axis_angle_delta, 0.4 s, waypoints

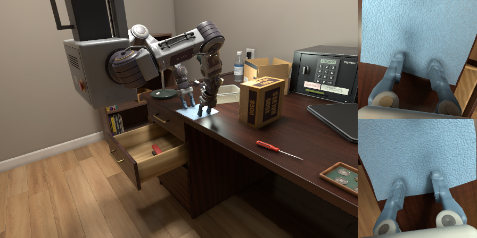R 429 -79 767, 2 37 -93, 100 -4 0, 36. L 430 46 767, 2 -38 -93, -100 -3 -1, 34. Base. Camera -218 -883 1194, 48 78 -40, 83 -55 -7

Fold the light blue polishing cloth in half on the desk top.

right position: -0.1 -0.1 -0.3; gripper: 2.4
left position: -0.2 0.1 -0.3; gripper: 1.4
base: 0.0 0.0 0.0
